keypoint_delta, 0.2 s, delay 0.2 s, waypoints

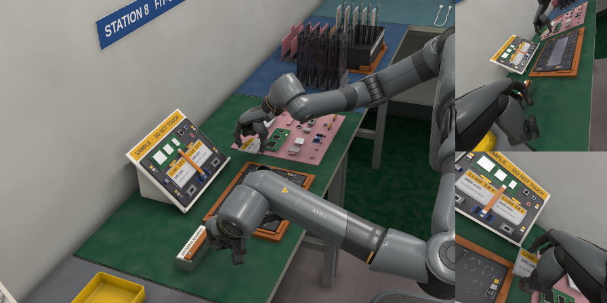R 30 809 1318, 0 100 1, -84 -1 55, 33, tips 16 12 124, 26 79 125, 6 45 64, -14 42 57. L -31 793 851, 0 100 1, 42 0 -91, 9, tips 17 -28 107, 26 -64 109, 6 -44 74, -13 -40 66. Base. Camera 869, -3 53 85, 100 5 0

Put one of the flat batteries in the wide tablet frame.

R499503434488499510514499493t501511499i499489499m500500500r500499501 L500500500501499495498499503t499501501i500500500m500500500r500500500 B500500501
